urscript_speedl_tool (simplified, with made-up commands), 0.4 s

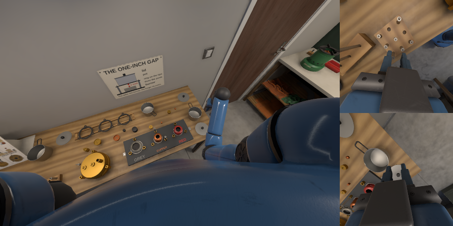R 287 695 422, 4 98 17, 97 0 -22, 27. L -756 740 -106, 9 97 22, 92 0 -38, 27. Base. Camera 859, 0 87 49, 100 0 0

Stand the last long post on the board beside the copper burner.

right: speedl(in_tool([0.000, 0.000, 0.000, 0.00, 0.00, 0.00]), a=5)
right: rq_move(181)
left: speedl(in_tool([-0.039, -0.013, -0.004, 0.00, -0.08, 0.00]), a=5)
left: rq_move(183)
set_base([0.000, 0.000, 0.000])
